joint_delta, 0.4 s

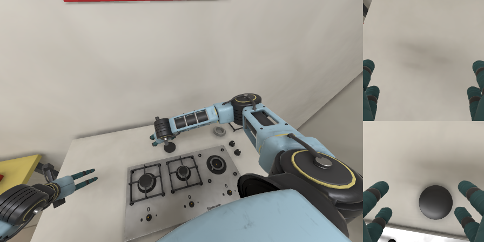R joints 72 39 -97 107 -136 73 -8, 508 -134 107, 44 -6 -90, -7 -100 3, 81, tips 19 -49 131, 19 49 131, -19 48 131, -19 -49 131. L joints 16 66 -36 127 -143 70 -38, 460 270 134, 50 0 -87, 0 -100 0, 112, tips 19 66 131, 19 -66 131, -19 -66 131, -19 66 131. Torso joints 831. Base. Camera 123 -38 670, 59 -33 -74, -48 -87 0

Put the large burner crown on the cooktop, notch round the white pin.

R483451524397479547648499t500500500i500500500m500500500r500499500 L500501500501500500501500i500500500m500500500r500500500 B500500500
